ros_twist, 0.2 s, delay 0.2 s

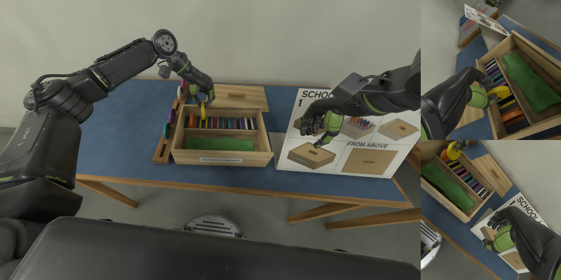R 345 -232 226, -21 -5 -98, 95 20 -22, 34, tips 15 23 124, 21 71 125, 4 71 125, -13 72 122, -28 74 109. L 525 83 159, -2 -1 -100, -8 100 0, 7, tips 15 -36 124, 23 -58 125, 6 -58 125, -10 -42 56, -22 -42 51. Base. Camera 96 6 518, 58 7 -81, 11 -99 0

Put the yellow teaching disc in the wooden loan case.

right_twist: {linear: {x: -0.001, y: 0.002, z: 0.001}, angular: {x: 0.00, y: 0.00, z: 0.00}}
right_gripper: {position: 0.034}
right_thumb: {thumb_x: 0.000, thumb_y: 0.000, thumb_z: 0.000}
right_index: {index_x: 0.000, index_y: 0.000, index_z: 0.000}
right_middle: {middle_x: 0.000, middle_y: 0.000, middle_z: 0.000}
right_ring: {ring_x: 0.000, ring_y: 0.000, ring_z: 0.000}
right_little: {little_x: 0.000, little_y: 0.000, little_z: 0.000}
left_twist: {linear: {x: -0.002, y: 0.002, z: -0.016}, angular: {x: 0.00, y: 0.00, z: 0.00}}
left_gripper: {position: 0.000}
left_thumb: {thumb_x: 0.000, thumb_y: 0.000, thumb_z: 0.000}
left_index: {index_x: 0.000, index_y: 0.000, index_z: 0.000}
left_middle: {middle_x: 0.000, middle_y: 0.000, middle_z: 0.000}
left_ring: {ring_x: 0.000, ring_y: 0.000, ring_z: 0.000}
left_little: {little_x: 0.000, little_y: 0.000, little_z: 0.000}
cmd_vel: {linear: {x: 0.000, y: 0.000}, angular: {z: 0.00}}
